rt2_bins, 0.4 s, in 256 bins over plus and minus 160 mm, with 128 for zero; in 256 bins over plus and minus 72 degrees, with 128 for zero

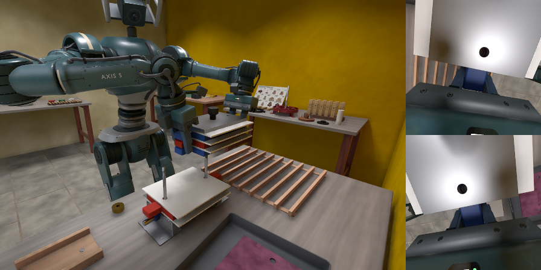R 468 -155 204, 0 26 -97, 100 -10 -2, 32. L 491 80 205, -3 -26 -97, -100 9 0, 32. Base. Camera 828 -519 406, -59 74 -31, 78 63 2

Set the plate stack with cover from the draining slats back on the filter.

0 130 64 127 128 128 128 254 129 64 127 128 128 128 254 128 128 128
